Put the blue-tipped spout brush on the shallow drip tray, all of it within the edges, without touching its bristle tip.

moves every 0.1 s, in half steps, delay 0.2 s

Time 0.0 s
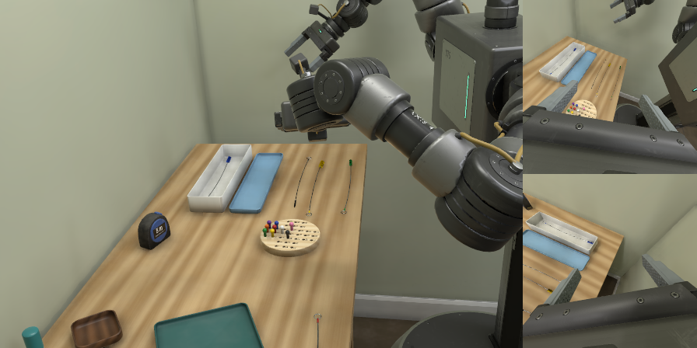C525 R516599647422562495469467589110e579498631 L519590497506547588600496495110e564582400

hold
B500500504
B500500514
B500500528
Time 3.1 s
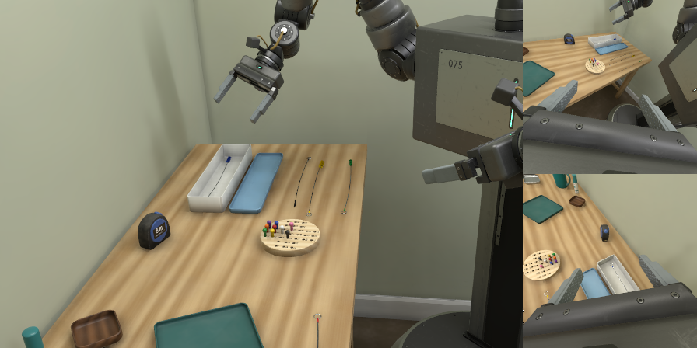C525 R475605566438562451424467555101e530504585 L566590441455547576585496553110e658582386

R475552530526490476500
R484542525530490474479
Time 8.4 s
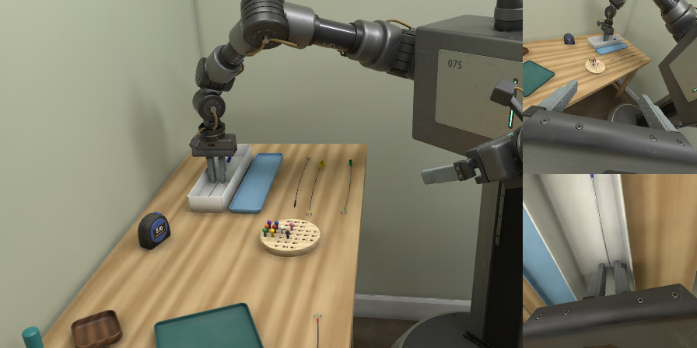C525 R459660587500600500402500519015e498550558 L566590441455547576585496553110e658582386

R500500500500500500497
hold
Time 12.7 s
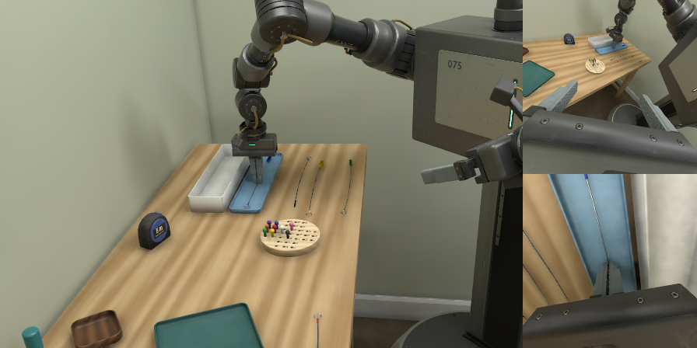C525 R486660582500600500402500519002e507546544 L566590441455547576585496553110e658583386

hold
hold
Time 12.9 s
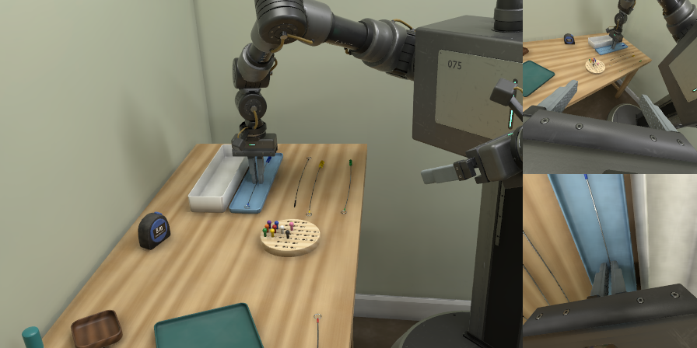C525 R486660582500600500402500520014e507546544 L566590441455547576585496553110e658583386

R500488500
R500468500
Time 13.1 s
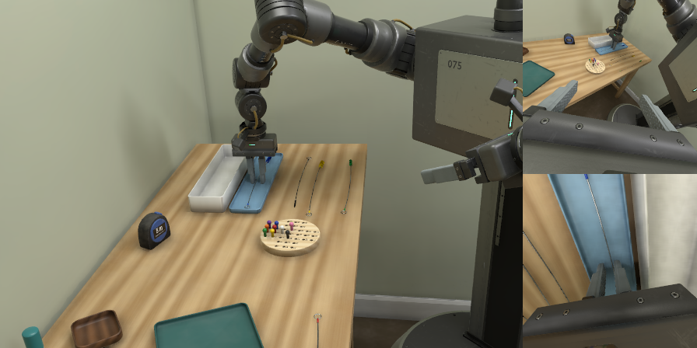C525 R486660582500600500402500519016e507546544 L566590441455547576585496553110e658583386

R500448500496500506500
R498436498487500515511
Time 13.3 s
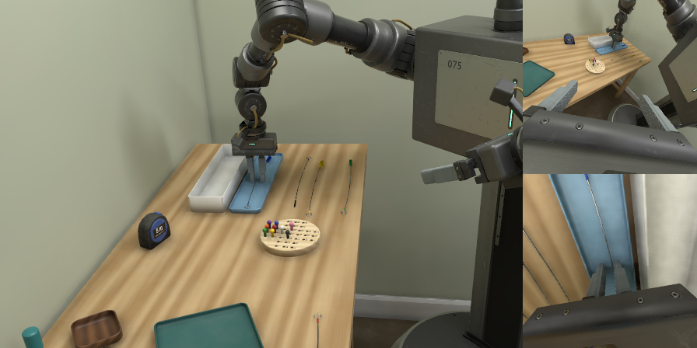C525 R485658582500600500402500519016e507545544 L566590441455547576585496553110e658583386

R494436496478500522500
R493440493474500526518e513432565
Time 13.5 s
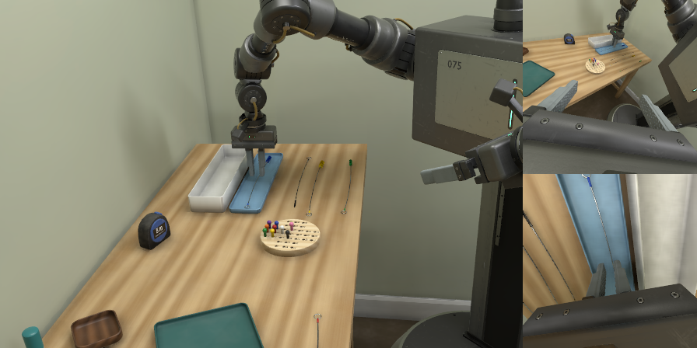C525 R485653582497600498402498519016e509541544 L566590441455547576585496553110e658583386

R493444493472500528500
R493444493472502528512
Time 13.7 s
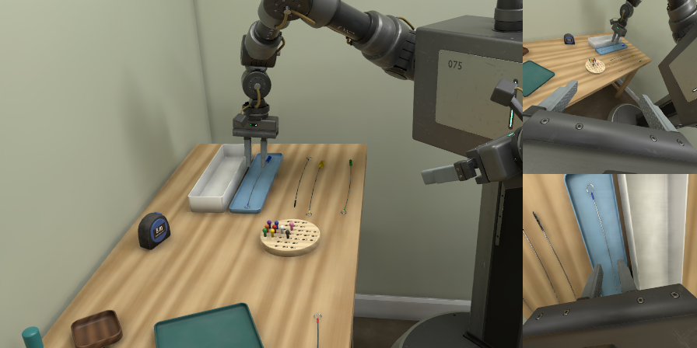C525 R485646581489599490402491520033e511534548 L566590441455547576585496553110e658583386

R495444494472500528500
R493444493474500528506
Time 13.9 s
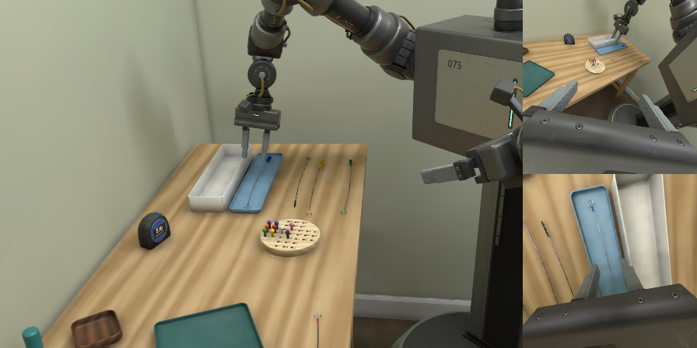C525 R484640580479596480404484521045e513528556 L566590441455547576585496553110e658582386

R494448496476500526500
R494456498478500520500
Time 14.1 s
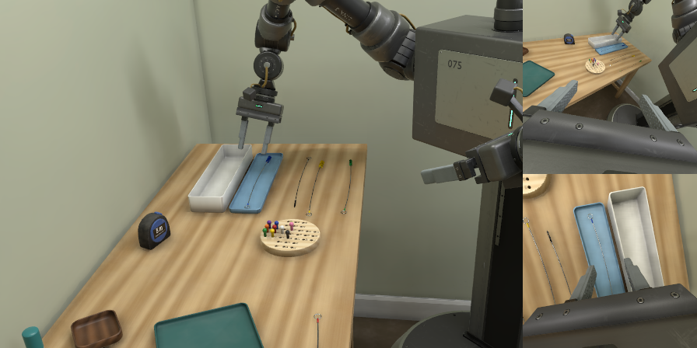C525 R483635580470591471406476523056e514522564 L566590441455547576585496553110e658583386

R496472498485500513500
R498488498
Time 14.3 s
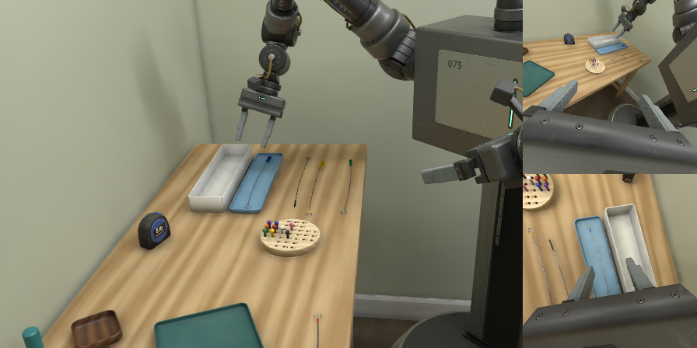C525 R483629579462585464408470525057e515518572 L566590441455547576585496553110e658583386

hold
R500500498500500500500
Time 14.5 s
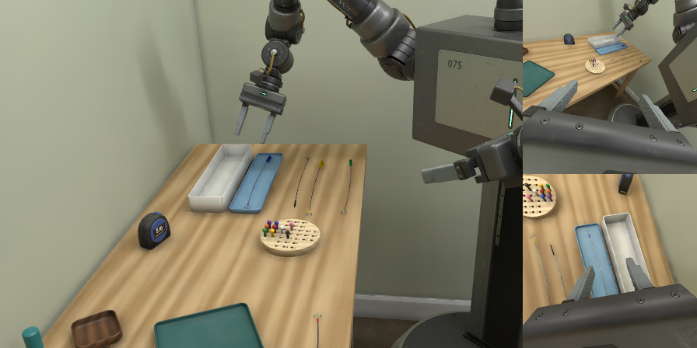C525 R482627579459582460409468527057e516516578 L566590441455547576585496553110e658583386

hold
hold
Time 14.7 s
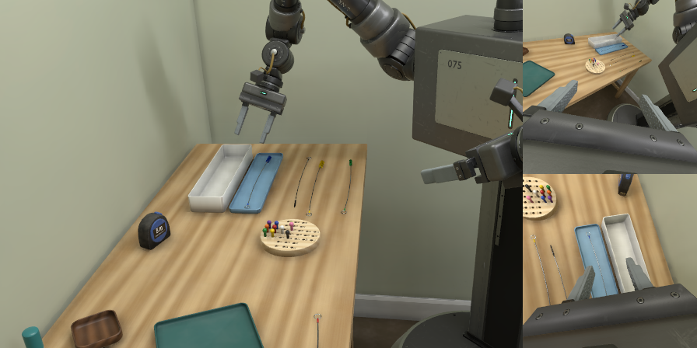C525 R482627579459582460409468527057e516516579 L566590441455547576585496553110e658583386

hold
hold
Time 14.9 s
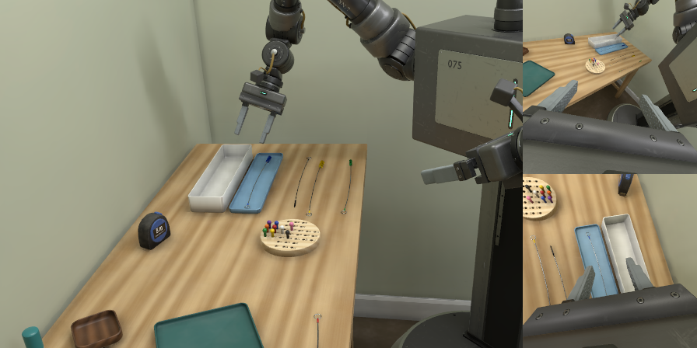C525 R482627579459582460409468527057e516516579 L566590441455547576585496553110e658583386

hold
hold
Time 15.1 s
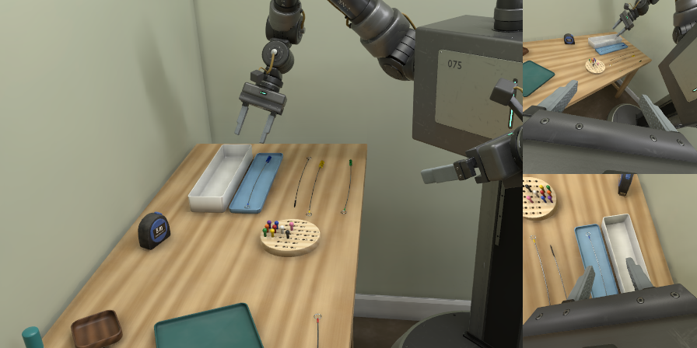C525 R482627579459582460409468527057e516516579 L566590441455547576585496553110e658583386

hold
hold
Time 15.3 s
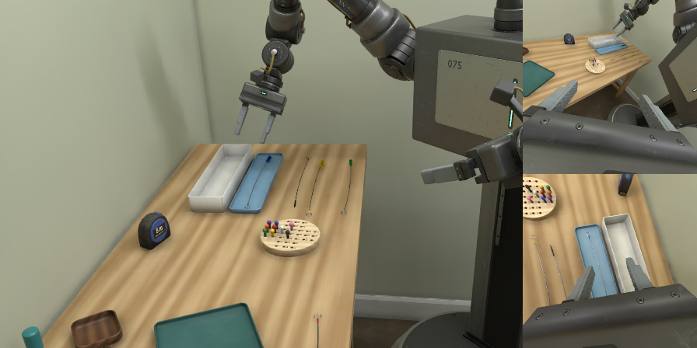C525 R482627579459582460409468527057e516516579 L566590441455547576585496553110e658583386

hold
hold
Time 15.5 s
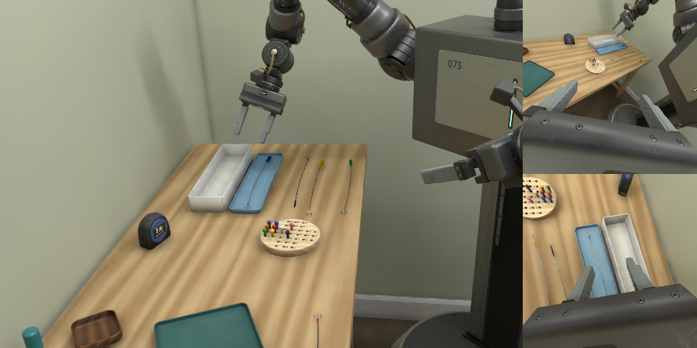C525 R482627579459582460409468527057e516516579 L566590441455547576585496553110e658583386

hold
hold
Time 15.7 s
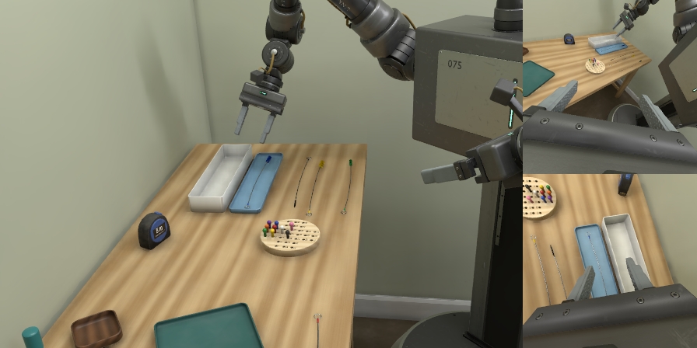C525 R482627579459582460409468527057e516516579 L566590441455547576585496553110e658583386

done
